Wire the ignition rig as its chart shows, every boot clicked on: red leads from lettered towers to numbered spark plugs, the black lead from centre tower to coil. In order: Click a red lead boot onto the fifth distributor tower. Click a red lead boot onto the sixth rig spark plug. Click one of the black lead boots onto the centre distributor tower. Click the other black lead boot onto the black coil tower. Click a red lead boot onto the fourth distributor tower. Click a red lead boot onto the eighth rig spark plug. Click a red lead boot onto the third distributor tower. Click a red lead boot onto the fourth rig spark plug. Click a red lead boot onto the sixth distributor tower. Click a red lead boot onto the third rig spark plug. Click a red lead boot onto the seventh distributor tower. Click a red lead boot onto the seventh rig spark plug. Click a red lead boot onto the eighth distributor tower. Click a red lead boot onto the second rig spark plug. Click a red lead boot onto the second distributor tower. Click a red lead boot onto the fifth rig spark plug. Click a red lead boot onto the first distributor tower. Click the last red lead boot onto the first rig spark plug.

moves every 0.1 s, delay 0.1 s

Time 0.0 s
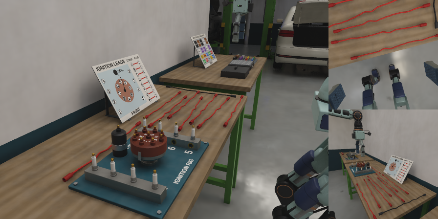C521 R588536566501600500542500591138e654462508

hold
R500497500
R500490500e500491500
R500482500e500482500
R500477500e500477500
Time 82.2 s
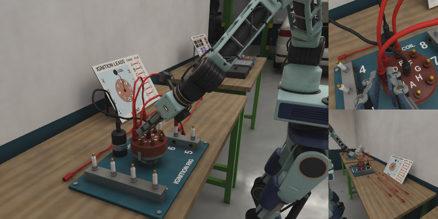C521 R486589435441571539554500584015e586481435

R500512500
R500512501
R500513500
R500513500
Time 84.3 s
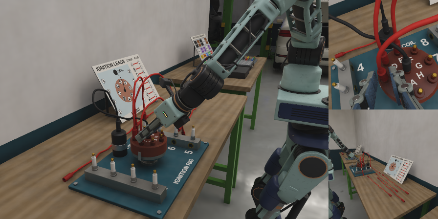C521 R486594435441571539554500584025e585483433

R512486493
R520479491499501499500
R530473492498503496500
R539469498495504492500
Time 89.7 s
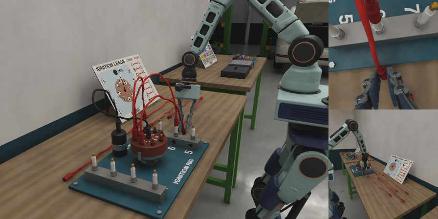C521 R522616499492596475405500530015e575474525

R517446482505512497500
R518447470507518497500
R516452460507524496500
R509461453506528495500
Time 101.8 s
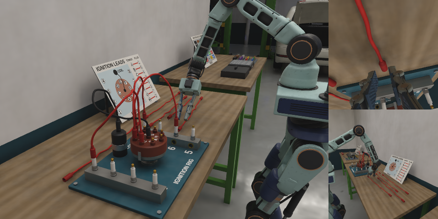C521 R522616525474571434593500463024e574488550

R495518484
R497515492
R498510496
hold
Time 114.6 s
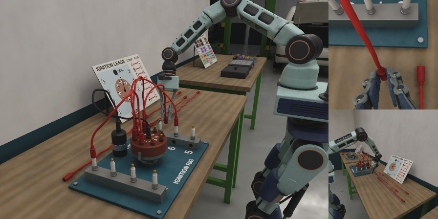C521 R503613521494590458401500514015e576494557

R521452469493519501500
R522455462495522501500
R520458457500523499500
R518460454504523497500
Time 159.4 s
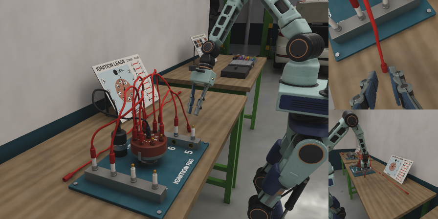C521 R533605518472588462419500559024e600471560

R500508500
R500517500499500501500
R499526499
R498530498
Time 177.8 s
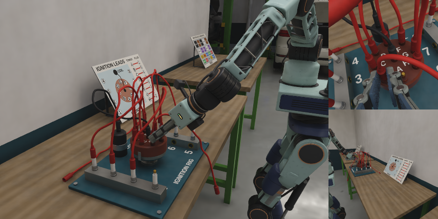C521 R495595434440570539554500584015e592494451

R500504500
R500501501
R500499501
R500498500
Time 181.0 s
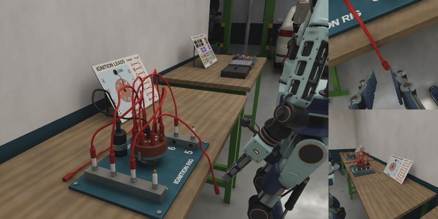C521 R556630435456585529554500584030e614491441

hold
hold
hold
R501508500500499500500
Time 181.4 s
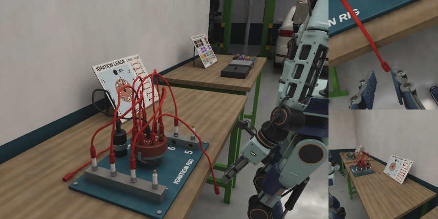C521 R555632436456585528554500584030e613492440

R501518501
R499527503500498500500
R497530505500498501500e501526487
R493527507500498501500
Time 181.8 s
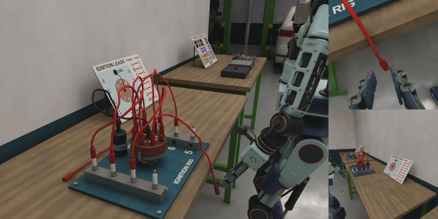C521 R555639436456585528553500585030e614498437

R489520507
R489512506
R492506504
R497502502
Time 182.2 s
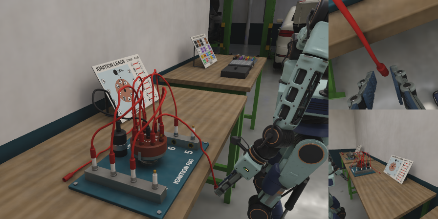C521 R552648439455585527552500586030e612506434

hold
hold
R500500500500500500470
hold
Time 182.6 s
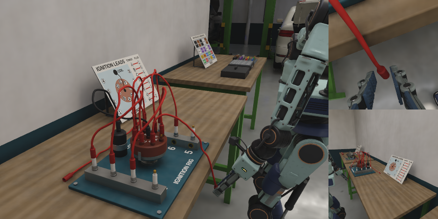C521 R551648440455585527551500586030e612507434

hold
hold
hold
hold
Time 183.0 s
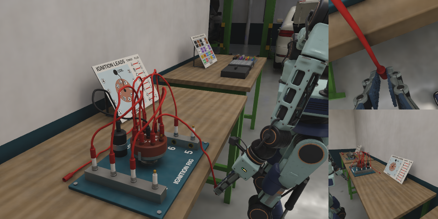C521 R551648440455585527551500586015e612507434

hold
hold
R501495500
R503489499
R505477498
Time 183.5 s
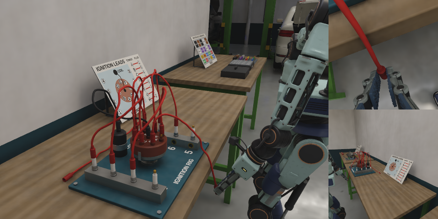C521 R551648440455585527551500586015e612506434

R506464497
R505450499
R502439501501500501500
R494435507502501502500
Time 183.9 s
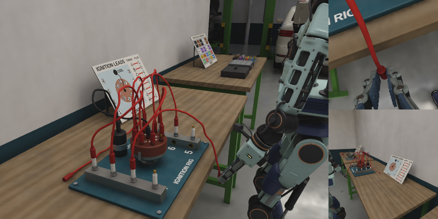C521 R553633439454585526551501586015e614492440

R486436513503501503500
R477440518504501504500e499462536
R472442522504500505500
R471445528504500506500
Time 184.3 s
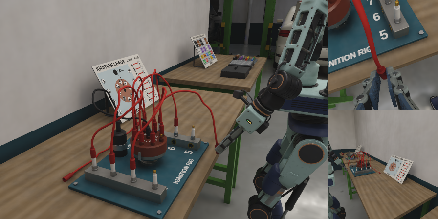C521 R548605443451582529551501586015e616473455

R472449532504499506500
R475462538504498506500
R479477542504497507500
R484497538504497507500
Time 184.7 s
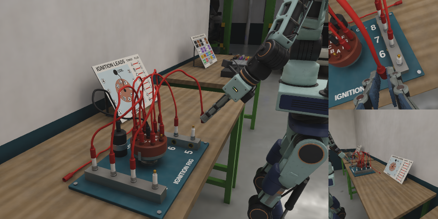C521 R537585457444577531549500587015e618461469

R490513530503497505500
R494525519502498503500
R498528509
R500521502
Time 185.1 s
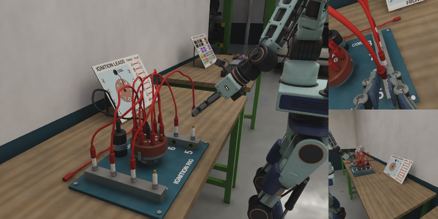C521 R532588471437571532546500589015e618463466

R500513501
R500505500500500500500
hold
hold
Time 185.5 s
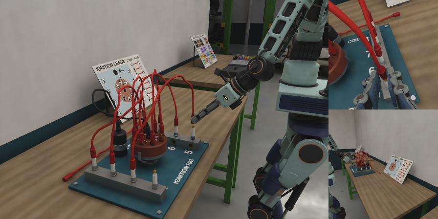C521 R532595471437571532546500589015e616468460

R500500500
hold
R500505500
R500510500
R500512500
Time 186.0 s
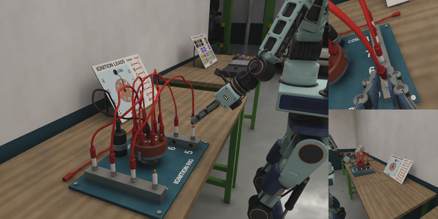C521 R532595471437571532546500589015e616468460

R500511500
R500514500
R499514500
R500514500
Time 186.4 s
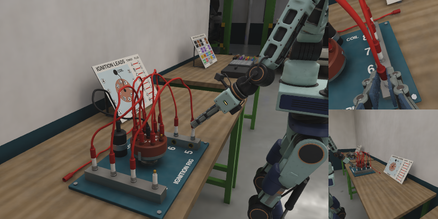C521 R532599471436570533546500589015e616472456

R500515500
R499514500499499497500
R499511500
R499508500
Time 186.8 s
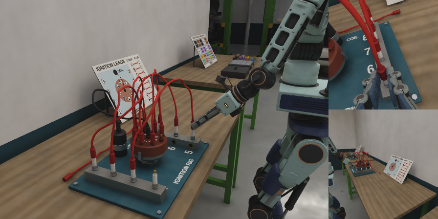C521 R532600471435569533546501589015e616474454

R499505500
R499502500
R499500500
hold
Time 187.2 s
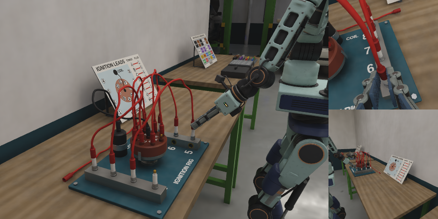C521 R532600471436570532545500589015e616473455

R499500500
hold
hold
R499500500500500500514
R499500500500500500509
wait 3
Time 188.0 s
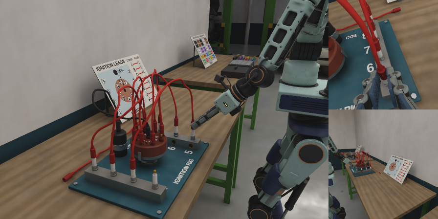C521 R532600471437571532545500589015e615472456

hold
hold
R500500500
Re496498504
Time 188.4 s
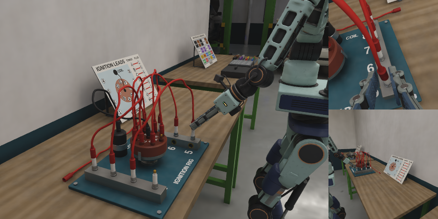C521 R531600471437571532545500589024e615472456

Re490496509
Re486495513
Re485495514
Re484495515
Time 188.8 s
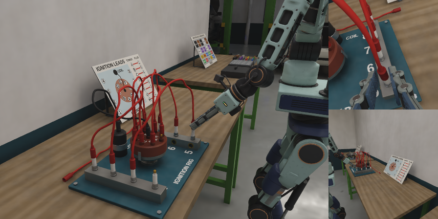C521 R532600471437571532545500589024e612471459

R501499500e488495513
R503496499
R507492497
R513487494
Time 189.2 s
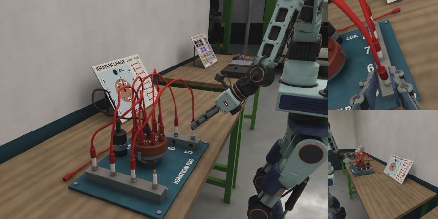C521 R532599471437571532545500589024e607469464

R519481491
R526474487
R528471487
R520474491
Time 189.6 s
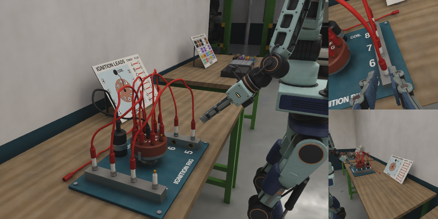C521 R542590466437571531545500589024e614463469

R508481497
R498487501
R494492503
R496496502
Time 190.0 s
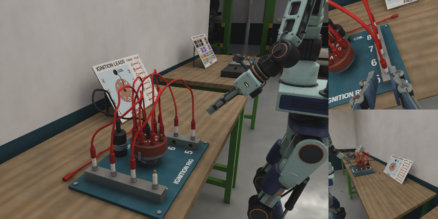C521 R544582465437571532545500589024e619457476

hold
hold
hold
hold
Re495500503
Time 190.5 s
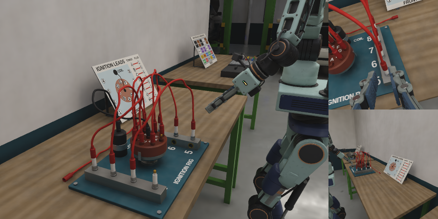C521 R544581465437571532545500589024e619457477

Re491500506
hold
hold
hold
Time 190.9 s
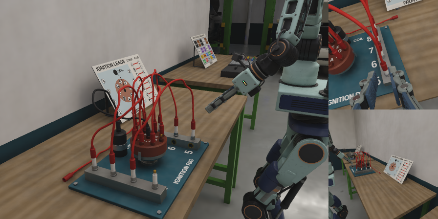C521 R544581465437571532545500589024e617457479

hold
B501503500
B502508500
B503514500
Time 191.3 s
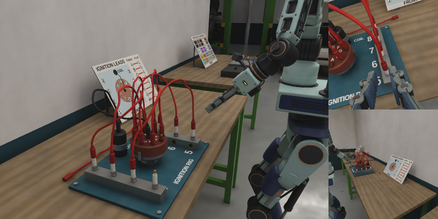C521 R543581465437571532545500589024e617457479

B503519500
B504523500
B505526500
B505529500
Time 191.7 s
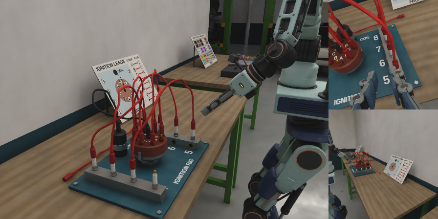C521 R539581459437571532545500589024e612457472

B506532500
B506535500
B507536500
B507537500
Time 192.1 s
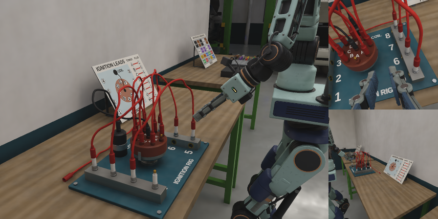C521 R530581446437571532545500589024e604457461

B507537500
B507537499
B506536499
B506534500
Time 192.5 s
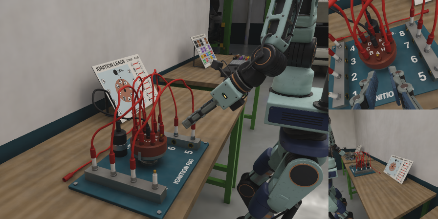C521 R520581432437571532545500589024e595457448

B506532500
B506529500
B505525500
B504522500
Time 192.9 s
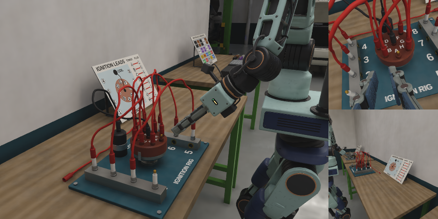C521 R512581421437571532545500589024e587457436

B503517500
B502513500
B501508500
hold
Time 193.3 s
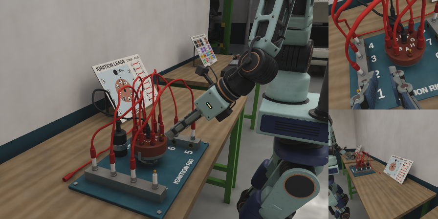C521 R508581415437571532545500589024e582457429

hold
hold
R498497500499502499500
R496492499498504497500
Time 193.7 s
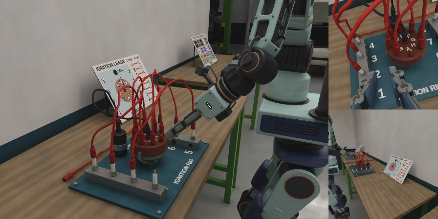C521 R508581415437571532545500589024e582457429

R494484498496508493500
R491476498494512489500
R488465498489515484500
R487455500485516480500
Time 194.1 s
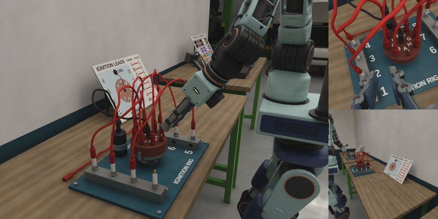C521 R505573415451580535558500582024e581454435

R489447505482512477500
R491443510479506476500
R495445518479497476500
R498447526480488477500
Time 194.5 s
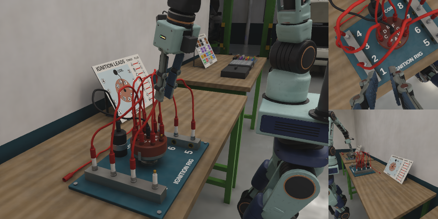C521 R501550417485598514569500573024e581451449

R497455534484480479500
R494463542489475482500
R487472549494471485500
R480480553497471490500
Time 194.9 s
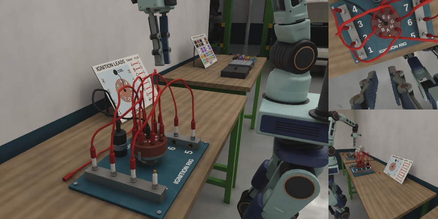C521 R499531433513599493543501590024e576451457

R472489555500472495500
R466497557501473499500
R463507556502474501500
R462515554502475502500
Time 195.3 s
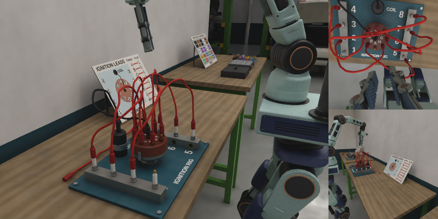C521 R486527456521598498503501600024e561457461

R463523551501477501500
R465531548501477500500
R469539545502478499500
R473546542504478497500
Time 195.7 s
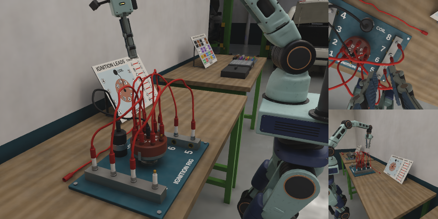C521 R471537477520598505468502595024e547468468

R479552539505478494500
R484556534506479492500
R488560531508480491500
R491561528510481491500
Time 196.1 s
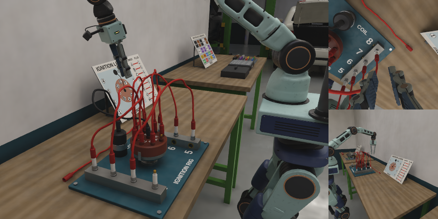C521 R463559493526595517441502580024e533482473

R495563526512481491500
R497562524513481491500
R500563523514482491500
R501564522514483491500
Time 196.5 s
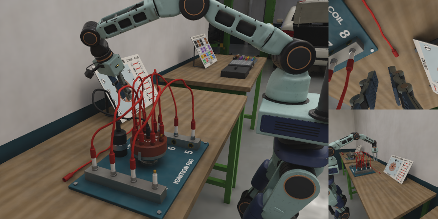C521 R461586504532586540421501561024e524498471

R502561521514484493500
R503556519514486494500
R504540513510490496500
R503522508505494499500
